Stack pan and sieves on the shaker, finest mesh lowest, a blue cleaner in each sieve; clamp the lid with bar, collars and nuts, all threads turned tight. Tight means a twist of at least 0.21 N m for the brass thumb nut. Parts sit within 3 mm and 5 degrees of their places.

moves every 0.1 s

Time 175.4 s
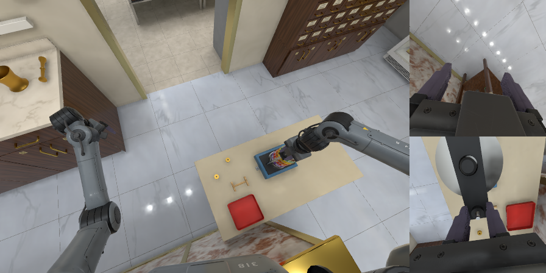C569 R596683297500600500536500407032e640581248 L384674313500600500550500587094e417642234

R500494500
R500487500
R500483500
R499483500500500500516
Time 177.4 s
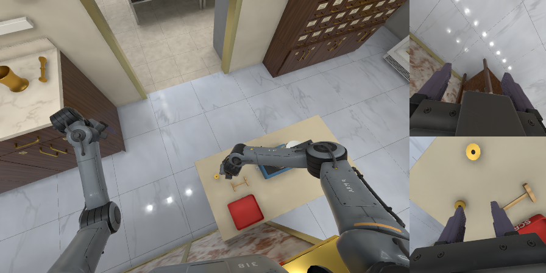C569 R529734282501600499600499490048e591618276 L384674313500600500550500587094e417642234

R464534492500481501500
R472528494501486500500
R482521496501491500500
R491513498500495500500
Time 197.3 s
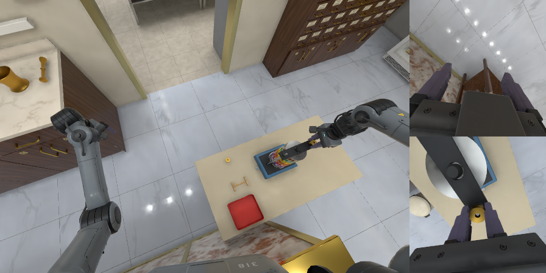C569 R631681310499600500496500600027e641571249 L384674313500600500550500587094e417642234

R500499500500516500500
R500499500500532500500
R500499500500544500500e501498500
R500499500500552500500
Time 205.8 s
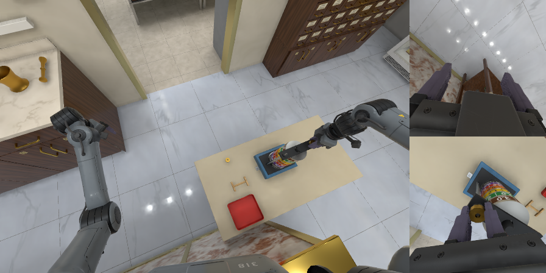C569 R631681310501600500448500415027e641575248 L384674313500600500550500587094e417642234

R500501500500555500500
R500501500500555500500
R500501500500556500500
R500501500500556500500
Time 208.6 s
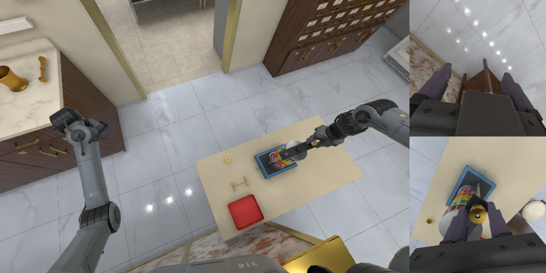C569 R631681310500600501594500466037e641573248 L384674313500600500550500587094e417642234

R500500500500444500500
R500500500500445500500e499495504
R500500500500445500500
R500500501500445500500
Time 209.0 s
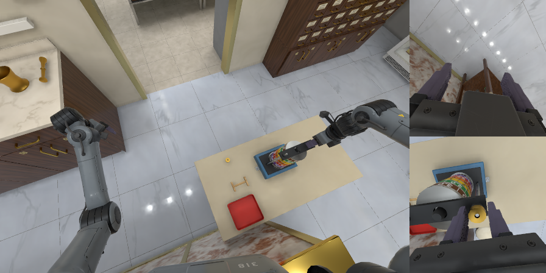C569 R631681310500600500588500548037e641572249 L384674313500600500550500587094e417642234

R499501500500445500500
R499500500500445500500
R500499500500446500463
R500500500500453500500
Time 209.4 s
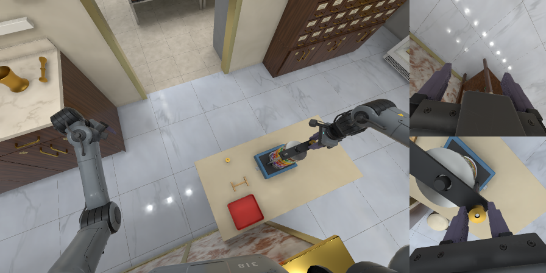C569 R631681310500600500524500597037e641571249 L384674313500600500550500587094e417642234

R500500499500463500500
R500500500500479500500
R501500500499493500500
hold
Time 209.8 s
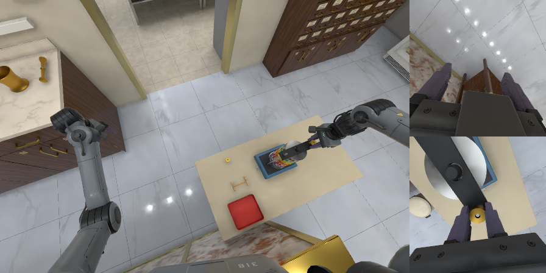C569 R631681310500600500497500600028e641571250 L384674313500600500550500587094e417642234

R500500500500500500500
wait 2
R500500500500516500504e500497501
R500500500500533500500
R500500500500544500500
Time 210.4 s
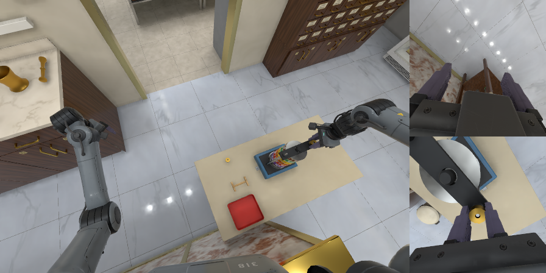C569 R631681310499600500522500598028e640570250 L384674313500600500550500587094e417642234

R500500500500552500500
R500500500500555500500
R500500500500555500500
R500500500500555500500
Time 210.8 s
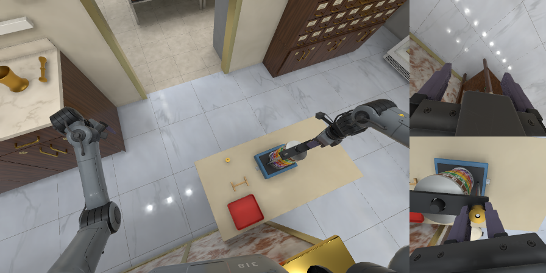C569 R631681310499600500586500551028e641572249 L384674313500600500550500587094e417642234

R500500500500556500500e501501498
R500500500500556500500
R500500500500556500500
R500500500500556500500
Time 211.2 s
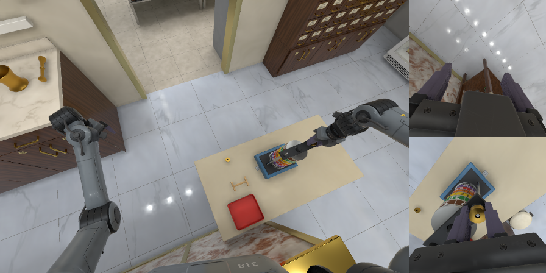C569 R631680310500600501595500468028e641572248 L384673313500600500550500587094e416642234

R500500500500556500500e500500500
R500500500500555500500
R500500500500556500500
R500500500500557500500
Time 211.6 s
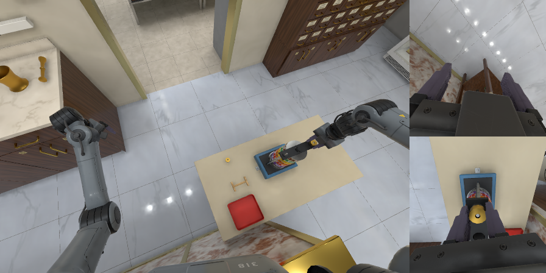C569 R631681310501600500539500408030e641573248 L384674313500600500550500587094e417642234

R500500500500554500500
R500500500501540500500
R501500500500527500500
R500500500500494500500
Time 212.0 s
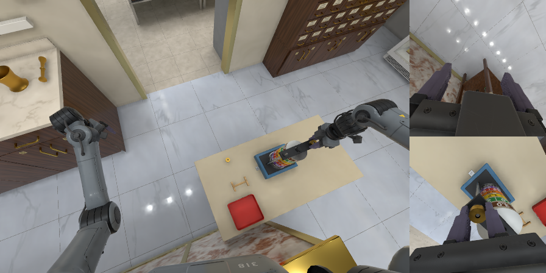C569 R631681310501600500478500402030e641575247 L384674313500600500550500587094e417642234

hold
hold
hold
hold
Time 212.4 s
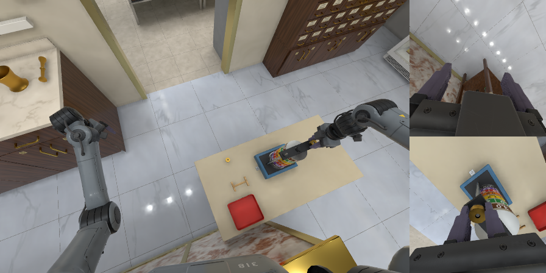C569 R631681310501600500491500400028e641574247 L384674313500600500550500587094e417642234

R500500500500513500500
R500500500500525500500
R500500500500529500500
R500500500500527500500
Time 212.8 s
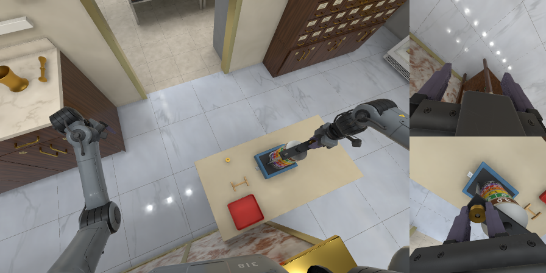C569 R631681310501600500459500409030e641575247 L384674313500600500550500587094e417642234

R500500500500517500500
hold
hold
R500500500500513500500
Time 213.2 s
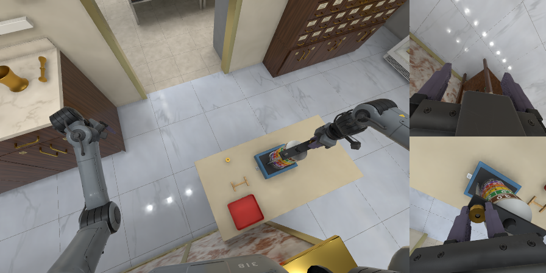C569 R631681310501600500447500415028e641575247 L384674313500600500550500587094e417642234

R500500500500525500500
R500500500500528500500
R500500500500526500500
R500500500500517500500
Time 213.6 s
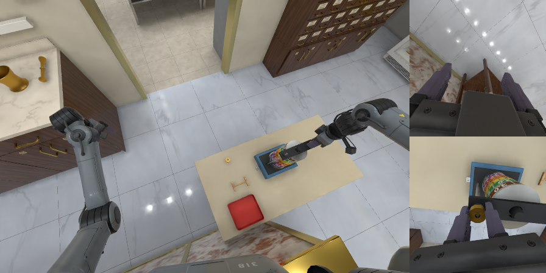C569 R631681310501600499420500441029e641576247 L384674313500600500550500587094e417642234

hold
R500500500500502500504
hold
hold
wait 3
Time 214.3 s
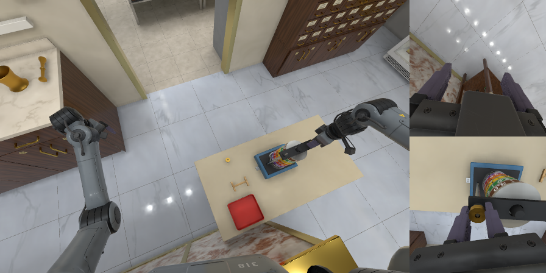C569 R631681310501600499418500442029e641576247 L384674313500600500550500587094e417642234

R500500500500501500512
hold
hold
hold
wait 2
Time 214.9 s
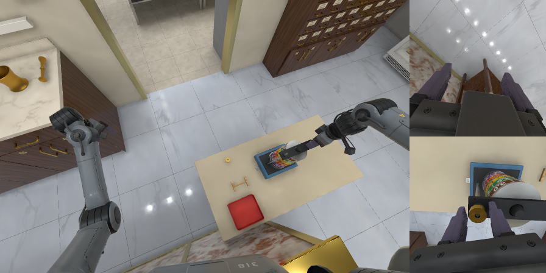C569 R631681310501600499418500443041e641576247 L384674313500600500550500587094e417642234

R500494500
R500487500
R499483501
R495483501500498500507
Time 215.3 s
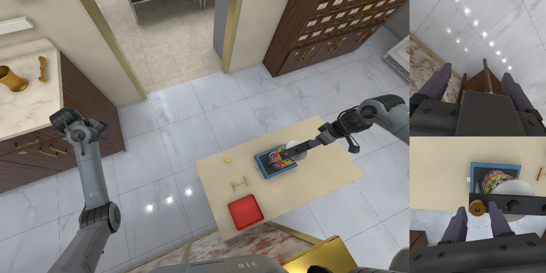C569 R630675310501600500418500443041e642575246 L384674313500600500550500587094e417642234

R484487504500493501500e499494505
R472493508500488501500
R459501512500482500500
R450509512500477500500
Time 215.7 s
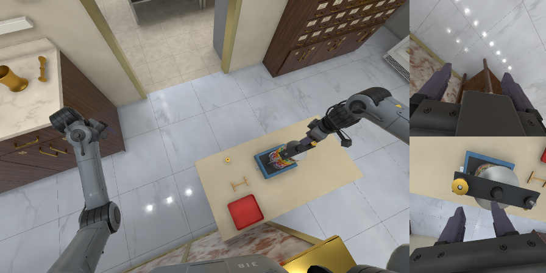C569 R616673315500600500433500426048e640574251 L384673313500600500550500587094e416642234

R447518510500473500500
R448526507500471500500
R452533503500470501500
R457538500500470501500e478516525
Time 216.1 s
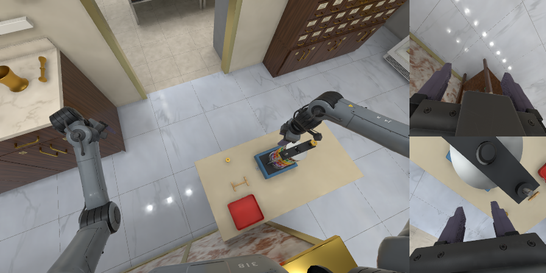C569 R594686317500600500472499404048e631579264 L384673313500600500550500587094e417642234

R460542496500470500500e476516524
R461543494500470500500e475520521
R461544492501471500500e473522520
R461543491501471501500e471521519
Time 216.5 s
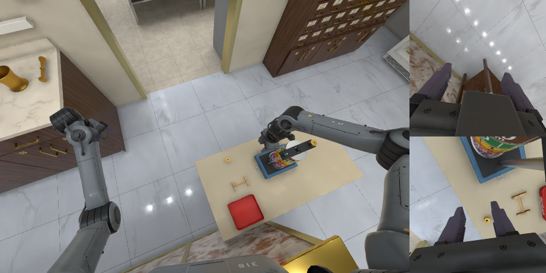C569 R576706314500600500518500402048e620588274 L384674313500600500550500587094e417642234

R460542491500471500500
R459541491500471500500
R458541490500471500500
R459541490501471500500
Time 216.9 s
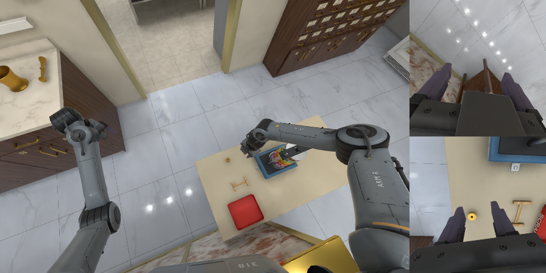C569 R557724310500600499560499420048e603599282 L384674313500600500550500587094e417642234

R458540491501471501500
R459539492500472501500
R465535493500476500500
R473529495501481500500
